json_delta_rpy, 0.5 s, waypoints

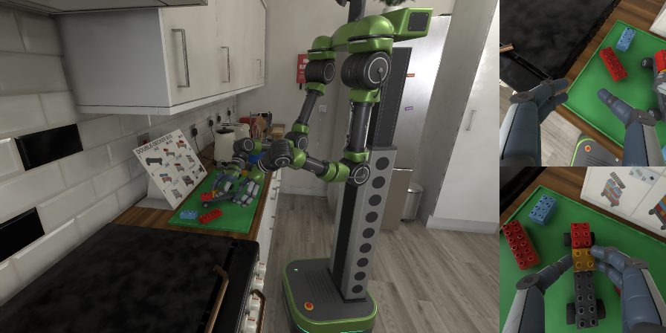R 626 115 977, 65 3 -76, 24 -96 16, 24, tips 0 -20 144, 12 20 146, -12 22 147. L 529 281 1023, 58 22 -78, 24 -97 -9, 42, tips 0 31 145, 12 -29 147, -12 -29 147. Base. Camera 557 1092 1460, -8 -93 -35, -100 9 0

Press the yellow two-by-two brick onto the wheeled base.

{"right": {"position": {"x": 2.2, "y": 0.6, "z": -6.9}, "rotation": {"roll": 0.3, "pitch": 0.2, "yaw": 0.0}, "grip": 0.07, "thumb": {"thumb_x": 0.0, "thumb_y": 18.1, "thumb_z": -7.0}, "index": {"index_x": 0.0, "index_y": -14.9, "index_z": -5.7}, "middle": {"middle_x": 0.0, "middle_y": -18.9, "middle_z": -7.0}}, "left": {"position": {"x": -0.1, "y": 0.1, "z": 0.0}, "rotation": {"roll": 0.1, "pitch": 0.0, "yaw": 0.0}, "thumb": {"thumb_x": 0.0, "thumb_y": 0.3, "thumb_z": 0.0}, "index": {"index_x": 0.0, "index_y": -0.4, "index_z": 0.1}, "middle": {"middle_x": 0.0, "middle_y": -0.4, "middle_z": 0.1}}, "base": {"forward": 0.0, "left": -0.1, "turn_left": 0.0}}
